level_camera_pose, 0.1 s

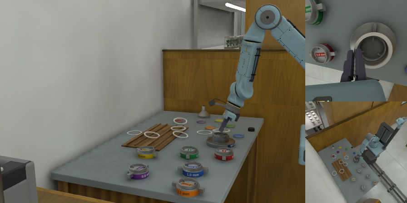R 299 422 1475, -45 89 -5, 12 12 99, 5. Base. Camera 505, 0 19 98, 100 2 0
R575605619455589495512512599005 B500500500

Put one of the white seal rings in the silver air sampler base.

R574607619454589495512511599000
